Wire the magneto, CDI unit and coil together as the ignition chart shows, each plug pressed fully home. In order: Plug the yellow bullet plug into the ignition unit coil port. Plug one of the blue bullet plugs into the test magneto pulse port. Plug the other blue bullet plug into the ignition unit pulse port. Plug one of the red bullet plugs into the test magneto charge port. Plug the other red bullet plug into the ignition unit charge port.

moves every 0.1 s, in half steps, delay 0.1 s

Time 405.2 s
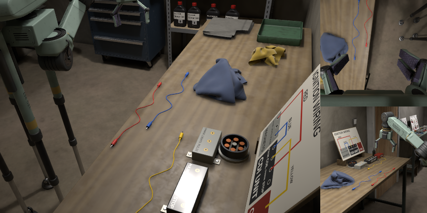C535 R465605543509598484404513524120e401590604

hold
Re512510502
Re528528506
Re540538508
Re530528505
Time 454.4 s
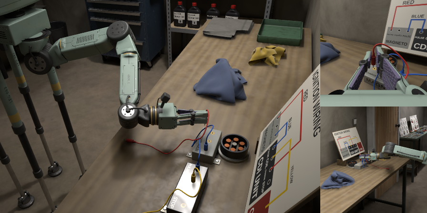C535 R528651441600506504505497400011e456609521

R531528503502502499500e501508489
R521520503e500504494
R513510502
hold
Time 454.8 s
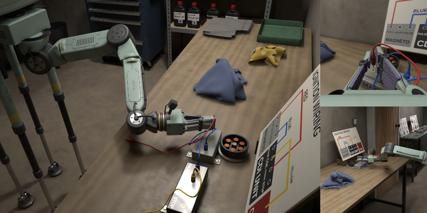C535 R534655441600504503503498400011e456611517

hold
R501502502
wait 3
R497500500
hold
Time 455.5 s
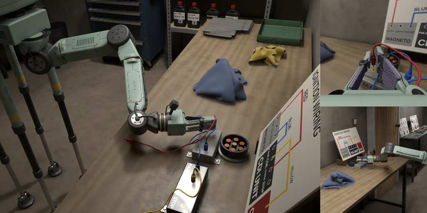C535 R535656441600505503503498400011e456611517

R497504500
R498508501
R500512500e499500493
R500514500e499500493
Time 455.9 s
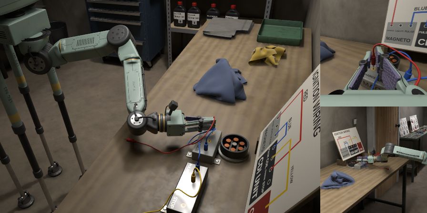C535 R534657441600505503503498400011e456612517

R499512498e499500493
R500514500e499500493
R500518500
R500522500
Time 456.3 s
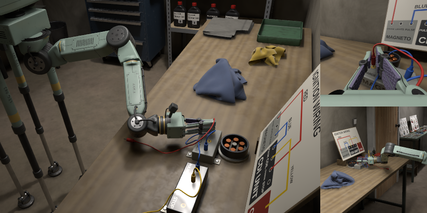C535 R534659441600504503503498400011e456612515

R500526500e501508492
R500528500e499502493
R500528500
hold
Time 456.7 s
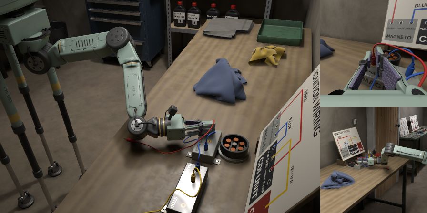C535 R534661441600503503503498400011e456612514

R500512500
R500506500
R500500500
R500496500
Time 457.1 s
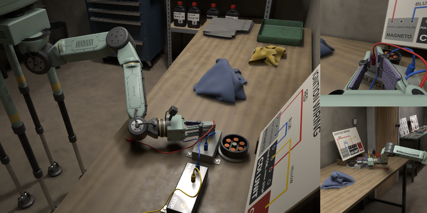C535 R534661441600503503503498400011e456612514

R500494500
hold
hold
R500496500500500500516
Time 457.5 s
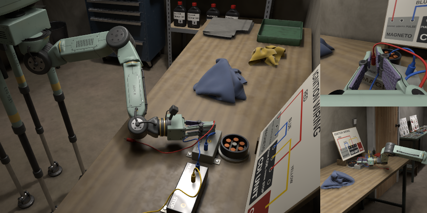C535 R534661441600505503503498400011e456611515

R498498501
R490498501
R482500500
R465488498500500503500
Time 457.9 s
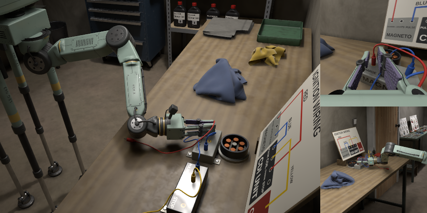C535 R533661441600505503503498400026e456611515

R446480498502502509500
R428476501504504523500e488446526
R419478503505506537500
R414484504508510553500e485450557
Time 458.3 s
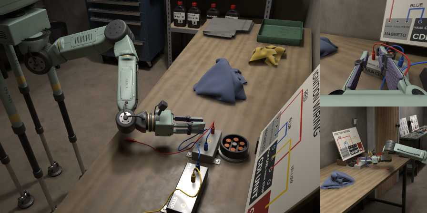C535 R522657441599513501501500400027e454604518

R414494504513512565500e497490574
R413496505514514572500e499502567
R411496507512514576500e493490548
R412496504512514576500
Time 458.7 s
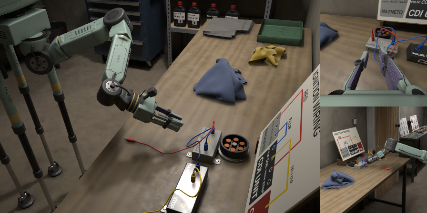C535 R503655442583555496492506401027e452599532

R409496504512516576500
R410498505512514573500
R413500505512514573500
R424510504510514565500
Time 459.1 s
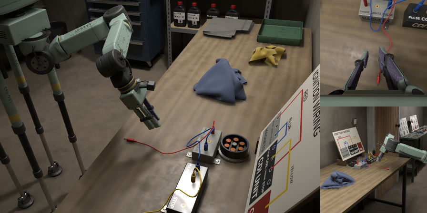C535 R484654443541591496477506403027e452598536

R437522503508512556500
R457532502506508542500
R474536501505504527500
R488530502503502516500
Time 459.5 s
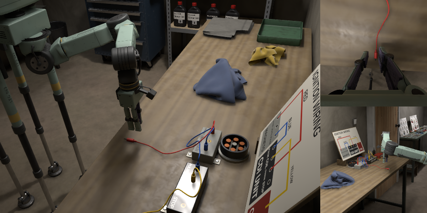C535 R471658444503600500468501405027e454605533

R496522501
R498512501501500502500
R500506500
hold
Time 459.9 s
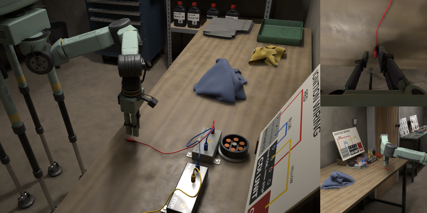C535 R469663444495600502467500406027e455609532

hold
hold
R497508497
R495520494
R495530494
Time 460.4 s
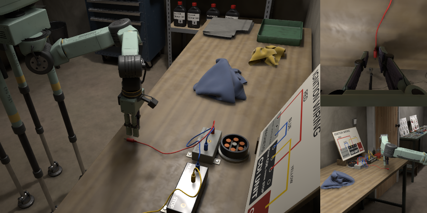C535 R469663444495600502467500406027e456609532

R495536494
R497536497
R499530498
R498522501
